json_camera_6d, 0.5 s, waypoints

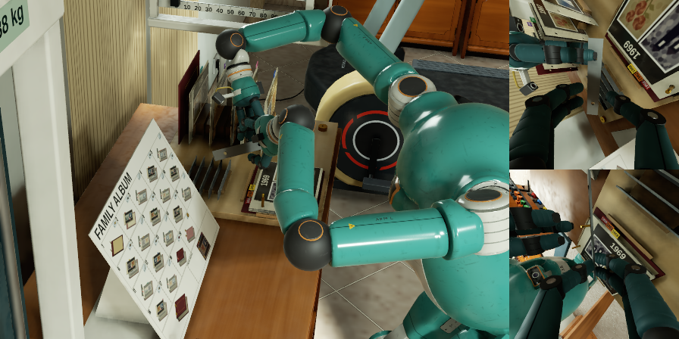R 11 -72 1934, 29 96 -7, -41 18 89, 0, tips 0 -7 145, 12 6 146, -12 6 146. L -12 -54 1867, -42 18 89, 28 96 -6, 32, tips 0 26 145, 12 -23 146, -12 -23 146. Base. Camera 1104, 5 -85 -53
{"right": {"position": [0.011, -0.072, 1.934], "rotation": [-0.866, 0.230, -0.444, -0.409, 0.185, 0.894], "gripper": 0.000, "thumb": [0.000, -0.007, 0.145], "index": [0.012, 0.006, 0.146], "middle": [-0.012, 0.006, 0.146]}, "left": {"position": [-0.012, -0.054, 1.867], "rotation": [0.865, -0.226, 0.448, 0.280, 0.958, -0.058], "gripper": 0.032, "thumb": [0.000, 0.026, 0.145], "index": [0.012, -0.023, 0.146], "middle": [-0.012, -0.023, 0.146]}, "base": [0.000, 0.000, 0.000]}

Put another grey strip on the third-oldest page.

{"right": {"position": [0.011, -0.072, 1.934], "rotation": [-0.866, 0.230, -0.445, -0.410, 0.184, 0.893], "gripper": 0.000, "thumb": [0.000, 0.013, 0.133], "index": [0.012, -0.010, 0.138], "middle": [-0.012, -0.010, 0.138]}, "left": {"position": [-0.028, -0.049, 1.902], "rotation": [0.872, -0.224, 0.435, 0.310, 0.941, -0.136], "gripper": 0.034, "thumb": [0.000, 0.026, 0.145], "index": [0.012, -0.025, 0.146], "middle": [-0.012, -0.025, 0.146]}, "base": [0.000, 0.000, 0.000]}
